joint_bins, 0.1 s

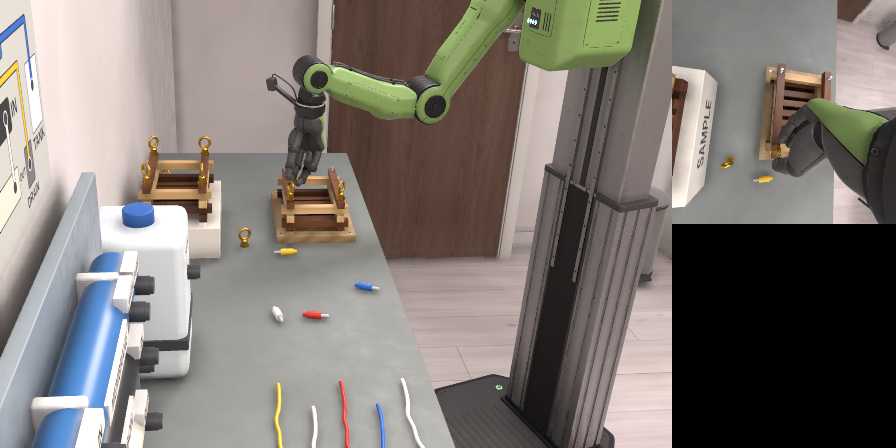R joints 30 2 81 -110 136, 583 -179 135, 46 39 -80, -56 -57 -60, 25, tips 15 26 125, 22 65 125, 4 67 126, -10 40 66. Torso joints 871. Base. Camera 1180 1280 784, -39 -81 -43, -91 42 5

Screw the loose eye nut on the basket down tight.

134 130 118 130 87 67 128 128 128 128 128 128 128 128 128 128 128 128 128 128 128 128
